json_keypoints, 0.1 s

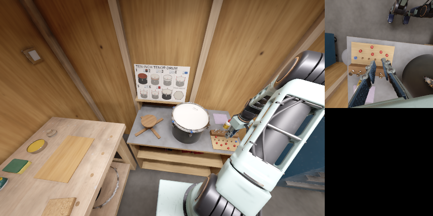R 440 -277 140, -1 1 -100, -36 93 1, 22. Base. Camera 1 144 808, 70 7 -71, 11 -99 0
{"arm": {"points": [440.7, -278.2, 260.1, 447.5, -296.6, 139.9, 432.6, -257.7, 140.4]}, "base": [0.0, 0.0, 0.000]}

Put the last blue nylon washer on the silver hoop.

{"arm": {"points": [451.4, -330.3, 228.1, 459.6, -349.2, 108.1, 442.0, -311.4, 108.2]}}
